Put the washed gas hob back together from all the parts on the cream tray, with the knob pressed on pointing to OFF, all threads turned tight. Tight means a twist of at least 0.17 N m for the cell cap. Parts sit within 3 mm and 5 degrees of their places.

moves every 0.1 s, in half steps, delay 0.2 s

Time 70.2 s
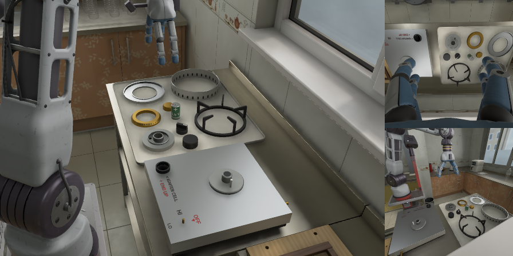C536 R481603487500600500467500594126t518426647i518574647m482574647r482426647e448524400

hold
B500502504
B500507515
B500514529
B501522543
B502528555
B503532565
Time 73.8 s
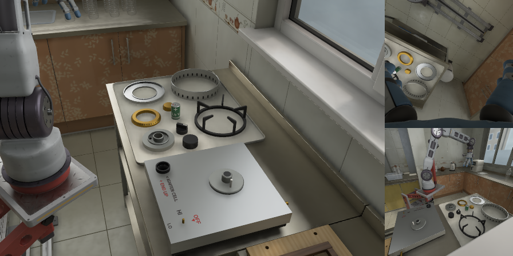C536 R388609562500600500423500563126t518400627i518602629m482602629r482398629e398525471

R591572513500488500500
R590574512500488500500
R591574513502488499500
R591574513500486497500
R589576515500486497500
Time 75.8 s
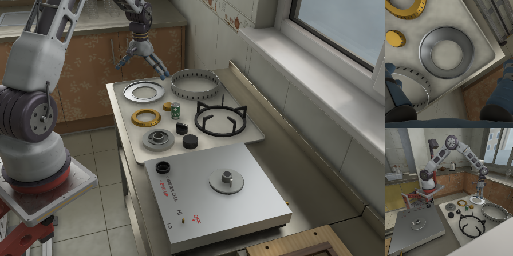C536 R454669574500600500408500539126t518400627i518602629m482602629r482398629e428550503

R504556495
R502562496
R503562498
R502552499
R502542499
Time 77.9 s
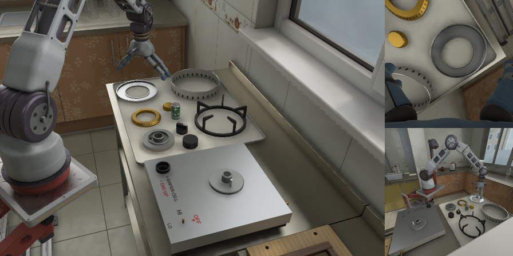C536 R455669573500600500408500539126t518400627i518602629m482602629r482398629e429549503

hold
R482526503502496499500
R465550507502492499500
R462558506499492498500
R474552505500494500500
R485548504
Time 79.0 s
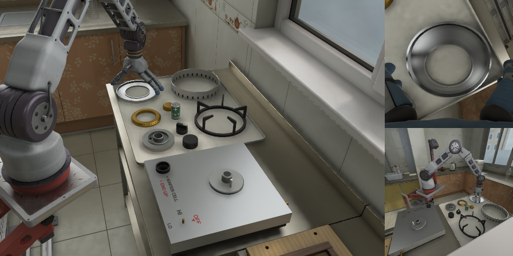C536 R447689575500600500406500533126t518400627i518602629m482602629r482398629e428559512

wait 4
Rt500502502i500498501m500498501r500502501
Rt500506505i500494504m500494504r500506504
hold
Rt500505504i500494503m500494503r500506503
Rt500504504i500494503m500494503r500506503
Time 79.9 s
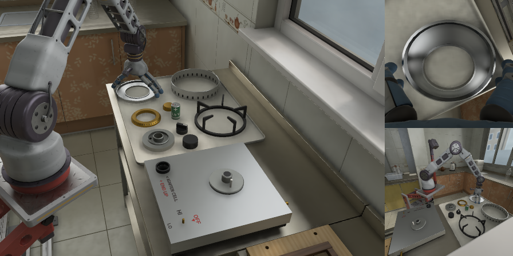C536 R447690575500600501406500533126t518404631i518599631m482598632r482402632e428559512

R500502500499500498500t500504504i500494503m500495503r500505503
Rt500504504i500495504m500495504r500505504
Rt500505504i500494504m500495504r500505504
Rt500506504m500494504r500506504
Rt500502501i500496503m500499501r500502501
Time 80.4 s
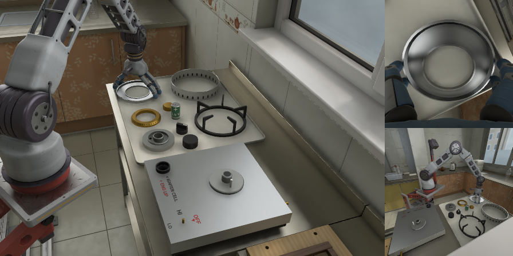C536 R447690575499600500406499534126t518410637i518593634m482590637r482410637e428559512

Rr500501500
Ri500496503
Ri500497502m500498501
Ri500497501
Rr500499500
Ri500497502
Ri500495504
Rr500501500
Ri500496503
Ri500497501
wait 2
Ri500495504r500499500
hold
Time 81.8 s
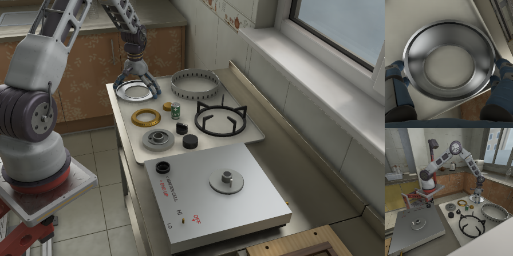C536 R447690575499600500406499534126t518411637i518593635m482591636r482409636e428559512

hold
Ri500497502
Ri500498501
hold
Ri500497501
Ri500496502
hold
Ri500495504
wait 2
Ri500497502
Ri500497501
hold
Ri500497502
Ri500495503
Ri500495504
Ri500495503
hold
Ri500496502
Ri500496503
hold
Ri500495503
Ri500496502
hold
Ri500496503
Ri500495504
hold
Ri500496502
Ri500497501
hold
Ri500496503
R500500500i500495504
R500480500
R502458496i500496502
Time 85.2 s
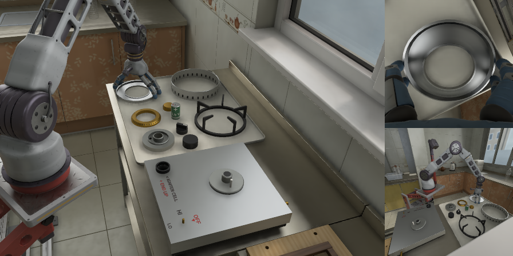C536 R447690575499600500406499534126t518411637i518593635m482591636r482409636e428559512

R510442480i500497502
R521440459i500495504
R538444431
R549452410i500494504
R555460397i500492504
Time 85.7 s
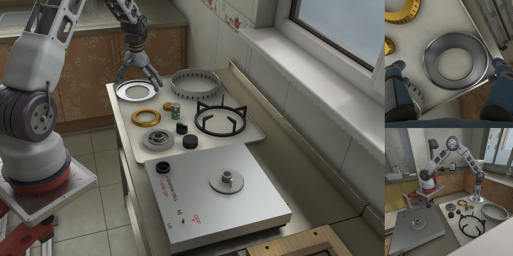C536 R452676566500600500406500533126t518412638i518586640m482589637r482409636e428548502

R557464396i500492504
R558468395
R557472393
R557474393i500497502
R557476393i500497502
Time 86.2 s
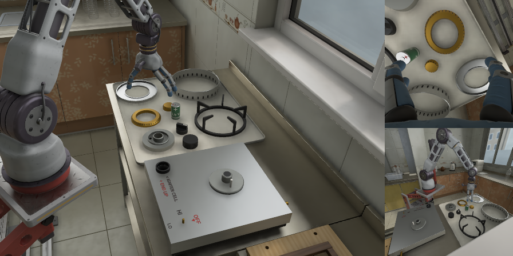C536 R468667538500600501406500533126t518412638i518577645m482589637r482409636e433536482

R559478392i500497502
R560478394i500496501
R560478394i500495500
R557480393i500495500
R559484392i500496500
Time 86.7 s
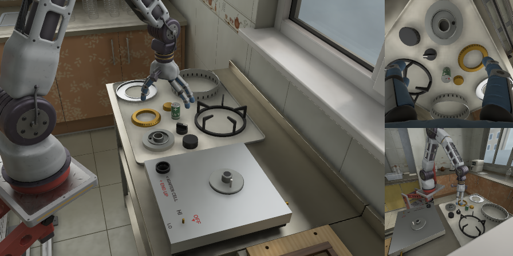C536 R485661509500600501406500533126t518412638i518571647m482589637r482409636e437529465

R559484392i500495500
R559486392i500495500
R559486392i500496500
R560488394i500496500
R560490394i500496500
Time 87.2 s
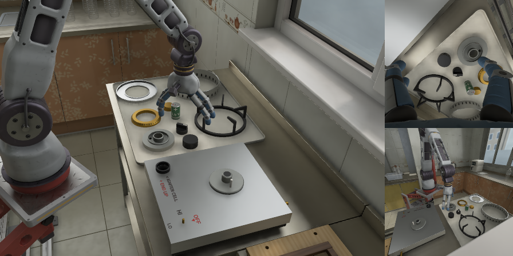C536 R501656480500600500406500533126t518412638i518564647m482589637r482409636e441527451

R559494392i500496500
R560496391500500500500i500496500
R560498391i500496500
R559504392i500496500
R557512396i500496500
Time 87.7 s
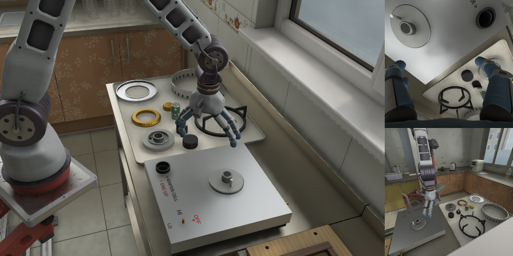C536 R518655451500600501406499533126t518412638i518558647m482589637r482409636e449529439

R554522403i500496500
R539530430i500496500
R523532457i500495500
R509520483i500495500
R504508495i500495500
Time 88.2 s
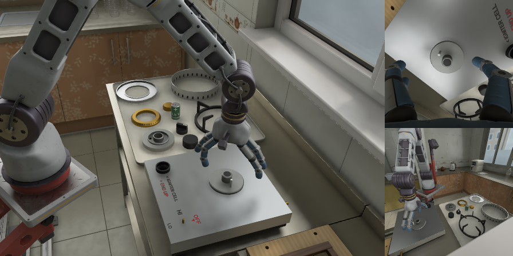C536 R530661429500600501406499533125t518412638i518552647m482589637r482409636e460535430

Ri500495500
Ri500495500
Ri500495500
Ri500495500
Ri500495500
Ri500495500
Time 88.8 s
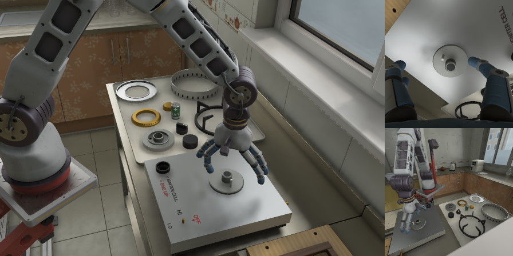C536 R531662429500600500406500533115t518412638i518542647m482589637r482409636e460536430

Ri500495500
Ri500495500
Ri500495500
Ri500495500
Ri500495500
Ri500495500
Ri500495500
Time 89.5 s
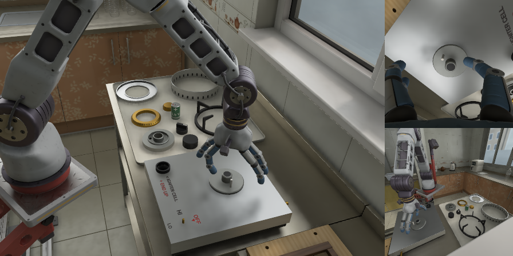C536 R530662429500600500406500533107t518412638i518535647m482589637r482409636e460536430

Ri500495500
Ri500495500
Ri500495500
Ri500495500
Ri500495500
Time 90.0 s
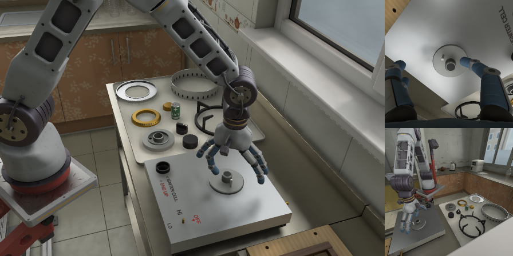C536 R530662429500600500406500533100t518412638i518528647m482589637r482409636e460536430

Ri500495500
Ri500495500
Ri500495500
Ri500495500
Ri500495500
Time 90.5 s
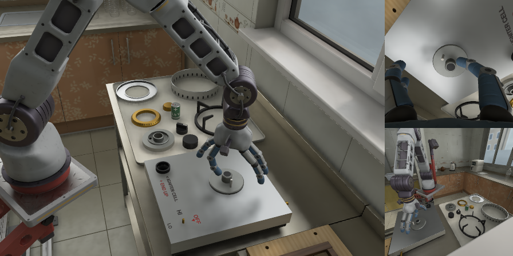C536 R530662429500600500406500533093t518412638i518521647m482589637r482409636e460536430

Ri500495500
Ri500495500
Ri500494500
Ri500494500
Ri500494500
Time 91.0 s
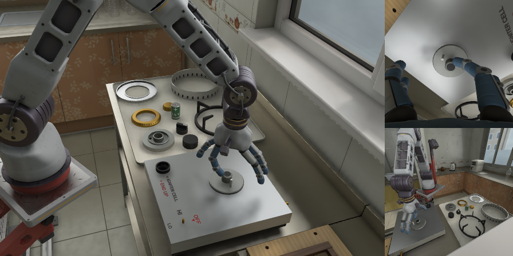C536 R530662429500600500406500533086t518412638i518514647m482589637r482409636e460536430

Ri500494500
Rt500502502i500497500m500498501r500503502
Rt500524511i500491496m500489506r500512506
Rt500518509i500498500m500498502r500503502
Rt500517505i500499500m500497502r500504502
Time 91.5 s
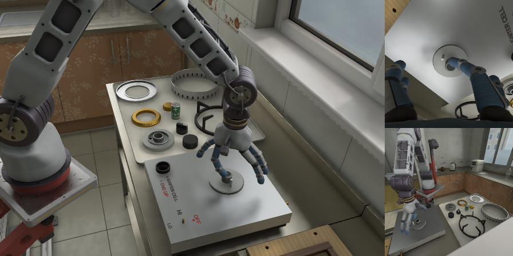C536 R530662429500600500406500533077t518413639i518506647m482588637r482410637e460536430

Rt500507500m500497502r500502502
Rt500505500m500495504
Rt500506500
Rt500507500m500495503r500504503
Rt500507500m500493504r500504503
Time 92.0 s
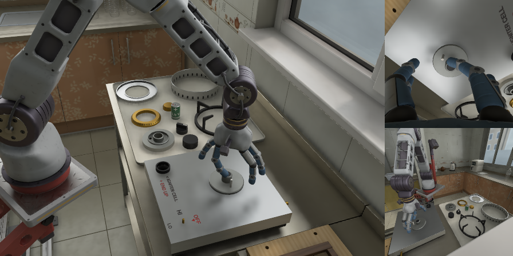C536 R530662429500600500406500533053t518436647i518504646m482582642r482417641e460536430

Rt500506500m500492503r500505503
Rt500505500m500493502r500506503
Rt500504500m500494501r500506503
Rt500504500m500495500r500505502
Rt500504500m500496500r500504501
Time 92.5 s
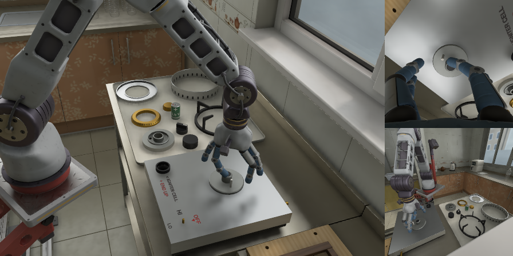C536 R530662429500600500406500533043t518446647i518504646m482572647r482423645e460536430

Rt500504500m500496499r500505500
Rt500504500m500496500r500505500
Rt500504500m500496500r500505500
Rt500504500m500495500r500505500
Rt500504500m500495500r500505500
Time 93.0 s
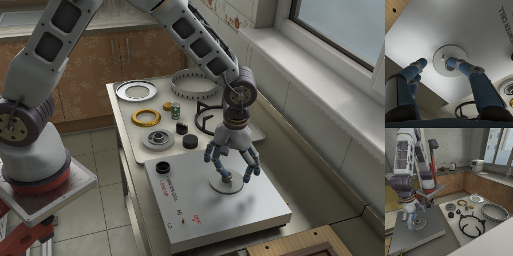C536 R530662429500600500406500533037t518451647i518504646m482565647r482431647e460536430

Rt500503500m500495500r500505500
Rt500504500m500495500r500504500
Rt500505500m500495500r500504500
Rt500505500m500495500r500504500
Rt500505500m500495500r500505500
Rt500505500m500495500r500505500
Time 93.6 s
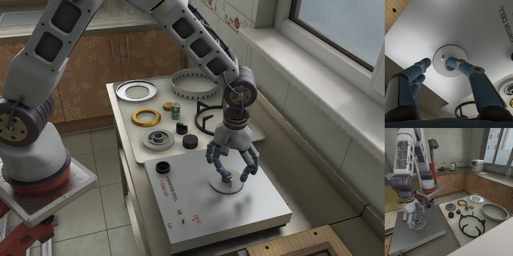C536 R530662429500600500406500533029t518460647i518504646m482556647r482440647e460536430

Rt500505500m500495500r500505500
Rt500505500m500495500r500505500
Rt500505500m500495500r500505500
Rt500505500m500495500r500505500
Rt500505500m500495500r500505500
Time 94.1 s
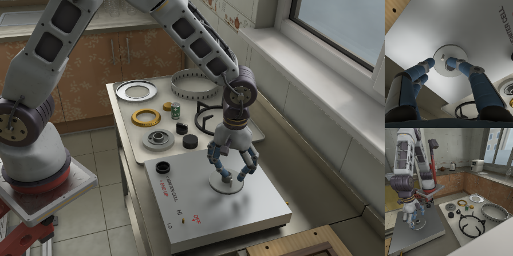C536 R530662429500600500406500533021t518467647i518504646m482549647r482448647e460536430

Rt500505500m500495500r500505500
Rt500505500m500495500r500505500
Rt500505500m500495500r500505500
R500498500t500496500i500509501m500487500r500516500
R496484508t500491500i500530500m500492500r500512500
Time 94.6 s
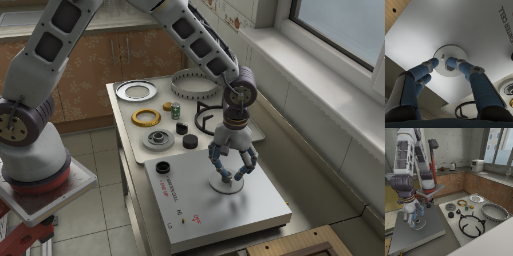C536 R530662429500600500406500533014t518475647i518504646m482542647r482455647e460536430

R490466520t500488500i500532500m500498500r500505500
R474462548t500489500i500528500m500506500r500495500
R457470578500502500500t500489500i500519499m500510500r500490500
R445482600t500489500i500515500m500512500r500489500
R440490606500502500500t500488500i500513500m500512500r500488500
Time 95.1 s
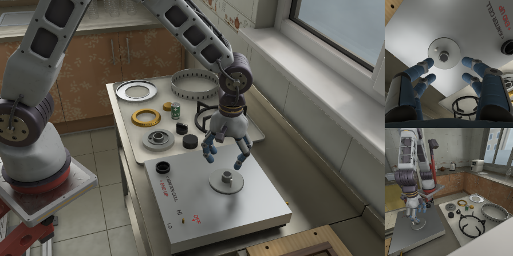C536 R525654439500600500406500534062t518460647i518538647m482539647r482460647e453531434

R440494609t500488500i500513500m500512500r500488500
R440496609501504502500t500488500i500512500m500512500r500488500
R440502609501504502500t500489500i500512500m500512500r500488500
R440504609501504502500t500489500i500512500m500512500r500488500
R441504611501504502500t500489500i500511500m500512500r500488500
